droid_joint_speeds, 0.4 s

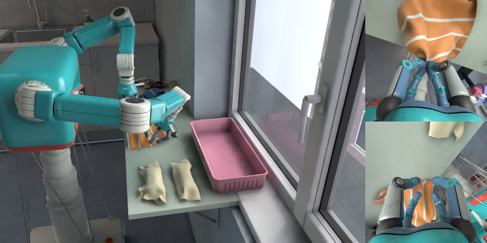R joints 82 41 -81 83 119 -85 -104, 418 -117 78, -47 19 -86, -80 32 50, 35, tips 0 -24 123, 23 0 124, 0 24 123, -24 0 123. L joints 112 38 -97 119 -75 65 72, 332 60 132, -2 1 -100, 91 -42 -2, 3, tips 0 8 122, 10 0 121, 0 -8 121, -7 0 122. Torso joints 378. Base. Camera 335 -1285 768, 15 87 -47, 98 -18 -1

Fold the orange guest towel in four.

[0.09, 0.11, -0.04, 0.43, -0.19, 0.24, 0.47, 0.72, 0.000, 0.000, 0.000, 0.000, 0.000, 0.000, 0.000, 0.000, 0.000, 0.000, 0.000, 0.000, -0.10, 0.09, -0.07, 0.08, -0.14, -0.04, -0.18, 1.00, 0.000, 0.000, 0.000, 0.000, 0.000, 0.000, 0.000, 0.000, 0.000, 0.000, 0.000, 0.000, 0.000, 0.000, 0.000, 0.000]
